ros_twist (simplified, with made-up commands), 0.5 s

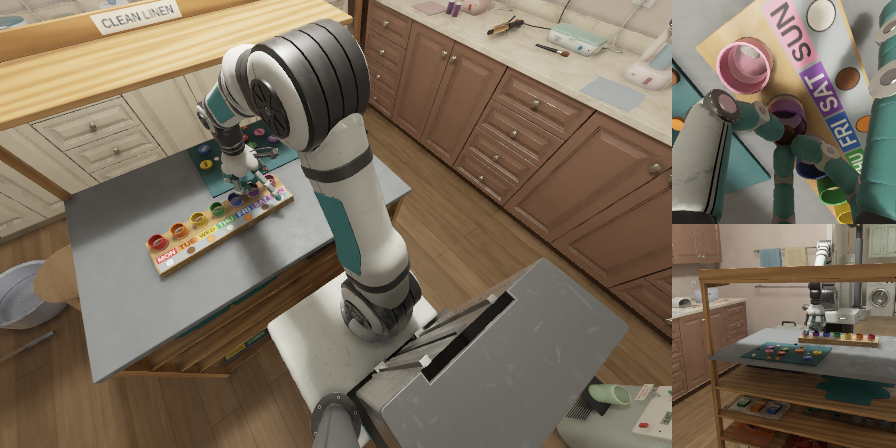R 570 70 72, 1 0 -100, -15 99 -1, 12, tips 0 -14 133, 102 -33 139, 9 11 133, -8 11 133, -102 -33 139. Base. Camera -2 148 676, 43 -30 -85, -58 -82 0

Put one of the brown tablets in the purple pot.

twist: {linear: {x: 0.000, y: -0.001, z: -0.006}, angular: {x: 0.00, y: 0.01, z: 0.00}}
gripper: {position: 0.009}
thumb: {thumb_x: 0.000, thumb_y: -0.004, thumb_z: 0.002}
index: {index_x: 0.000, index_y: 0.000, index_z: 0.000}
middle: {middle_x: 0.000, middle_y: 0.004, middle_z: 0.002}
ring: {ring_x: -0.002, ring_y: 0.002, ring_z: 0.003}
little: {little_x: 0.000, little_y: 0.000, little_z: 0.000}
cmd_vel: {linear: {x: 0.000, y: 0.000}, angular: {z: 0.000}}
